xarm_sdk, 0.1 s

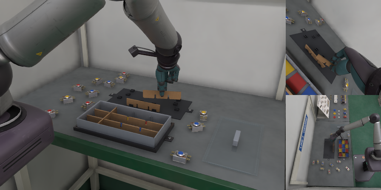R 535 -242 83, 0 0 -100, 96 27 0, 0, tips 15 39 124, 23 54 126, 6 53 126, -10 43 57, -22 41 51. Camera -325 -510 501, 84 33 -43, 37 -93 0
arm.set_servo_cartesian([534.7, -241.9, 83.3, 179.9, -0.2, 105.4])
arm.set_gripper_position(0)
arm.move_thumb(15.1, 38.9, 124.1)
arm.move_index(23.3, 54.3, 125.8)
arm.move_middle(6.3, 53.4, 125.7)
arm.move_ring(-9.9, 42.8, 56.5)
arm.move_little(-22.0, 41.3, 51.3)

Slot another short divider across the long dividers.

arm.set_servo_cartesian([509.0, -240.9, 87.0, 179.4, -0.4, 118.1])
arm.move_thumb(16.0, 47.0, 121.7)
arm.move_index(22.5, 50.1, 124.3)
arm.move_middle(5.9, 48.7, 123.6)
arm.move_ring(-10.0, 42.6, 56.7)
arm.move_little(-21.7, 41.3, 51.8)
